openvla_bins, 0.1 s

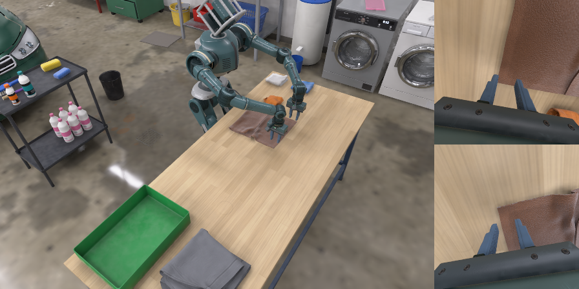R 341 -32 1882, 1 70 72, -81 -42 42, 34. L 482 -173 2012, 1 71 70, -81 -41 42, 33. Base. Camera 1350, -4 -72 -69

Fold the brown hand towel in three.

128 130 129 128 128 128 79 129 131 130 128 128 128 77 128 128 128
